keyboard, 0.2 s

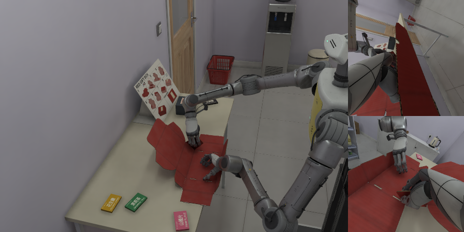R 78 1164 1480, 19 98 -7, -16 -4 -99, 0, tips 17 43 133, 26 55 134, 5 56 135, -12 56 131. L 108 1196 1288, -60 79 11, -7 9 -99, 79, tips 11 -3 134, 25 -99 136, 6 -99 135, -11 -99 131. Base. Camera 2064, -3 55 83, 100 5 0

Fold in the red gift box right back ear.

R> d2 s2 i1 e1 j1 thumb -1 0 1 middle 1 -1 0 L> x2
